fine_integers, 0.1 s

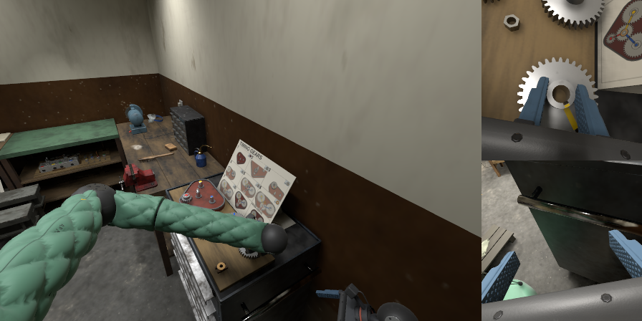R 515 -204 9, 35 74 -57, 92 -40 4, 110. L 728 -1 47, 56 30 -77, 47 -88 0, 32. Base. Camera 152 3 730, 87 5 -49, 6 -100 0
51490,-20380,896,-20135,-13539,-10925,11000,72843,-71,4653,-27202,-6841,-9870,3247,0,0,0

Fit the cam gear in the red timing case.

51500,-20368,898,-20147,-13548,-10912,11000,72900,-25,5006,-27200,-6839,-9864,5,3,-1,0
